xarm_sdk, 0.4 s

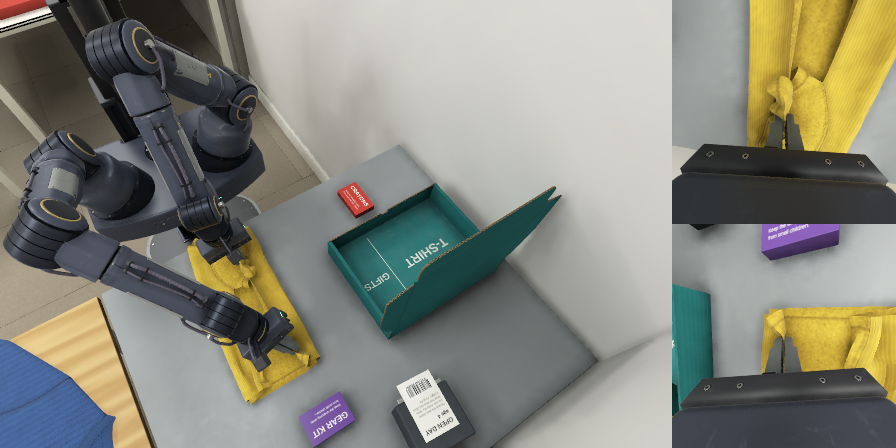R 628 44 27, 32 41 -85, 11 -91 -40, 3. L 367 36 36, 7 13 -99, 1 -99 -13, 4. Base. Camera 887 -8 985, -43 27 -86, 53 85 0
right.set_servo_cartesian([627.6, 44.0, 27.3, -154.8, -19.8, -2.3])
right.set_gripper_position(20)
left.set_servo_cartesian([366.8, 36.0, 35.9, -172.3, -3.8, -0.2])
left.set_gripper_position(29)
base.move(0.0, 0.0, 0.0)

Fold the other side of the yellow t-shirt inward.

right.set_servo_cartesian([627.0, 44.4, 26.2, -155.9, -19.7, -2.2])
right.set_gripper_position(2)
left.set_servo_cartesian([367.1, 35.5, 36.1, -172.6, -3.9, -0.1])
left.set_gripper_position(3)
